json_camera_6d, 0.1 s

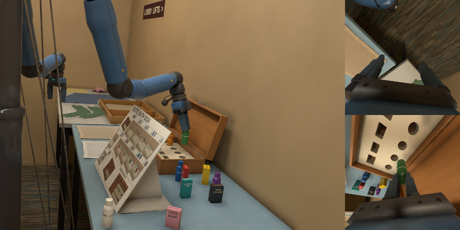R 59 57 1513, 22 98 4, 44 -13 89, 20. L -653 -93 1870, -11 97 20, -85 -20 48, 94. Base. Camera 1344, 11 -97 -20
{"right": {"position": [0.059, 0.057, 1.513], "rotation": [-0.869, 0.178, 0.462, 0.444, -0.131, 0.886], "gripper": 0.020}, "left": {"position": [-0.653, -0.093, 1.870], "rotation": [-0.510, 0.117, -0.852, -0.853, -0.201, 0.482], "gripper": 0.094}, "base": [0.000, 0.000, 0.000]}

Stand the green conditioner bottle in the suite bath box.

{"right": {"position": [0.039, 0.052, 1.552], "rotation": [-0.832, 0.163, 0.531, 0.517, -0.122, 0.847], "gripper": 0.018}, "left": {"position": [-0.653, -0.093, 1.870], "rotation": [-0.510, 0.117, -0.852, -0.853, -0.200, 0.482], "gripper": 0.094}, "base": [0.000, 0.000, 0.000]}
